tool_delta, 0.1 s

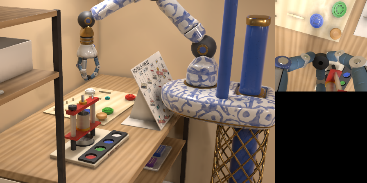R -211 506 1738, 0 100 0, 78 0 -62, 25, tips 0 -21 146, 18 9 146, -18 9 146. Base. Camera 725, 1 31 95, 100 -3 0

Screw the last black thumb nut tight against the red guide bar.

R468536480499500482485t500512495i488491493m512491493 B500500500
